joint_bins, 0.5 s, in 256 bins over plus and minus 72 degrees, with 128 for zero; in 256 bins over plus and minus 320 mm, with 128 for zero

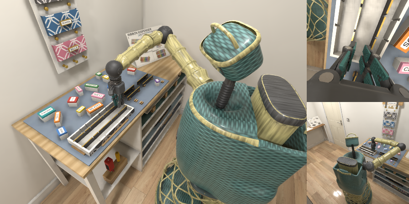R joints 119 45 74 123 110 83 -1, 580 -114 91, 0 1 -100, 97 -26 0, 20. Torso joints 437. Base. Camera 195 574 768, 18 -73 -66, -96 -27 3

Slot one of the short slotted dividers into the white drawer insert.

132 155 124 134 124 137 109 46 128 128 128 128
